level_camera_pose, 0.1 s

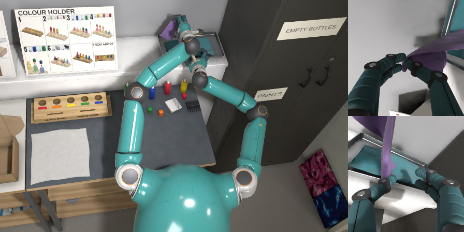R 251 1294 1230, 2 33 94, 84 -52 17, 34, tips 0 -26 145, 12 25 147, -12 25 146. L 148 1151 1286, -18 33 93, 6 94 -33, 0, tips 0 6 144, 12 -8 146, -12 -14 146. Base. Camera 1526, 9 83 55, 99 -11 0
R563824557502533594584448517034t500500500i500500500m500500500 L537788572482533593506594467000t500500500i500500500m500500500 B500500500

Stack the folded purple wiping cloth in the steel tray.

R562824557503533594587452514034 Lt500499500i500502499
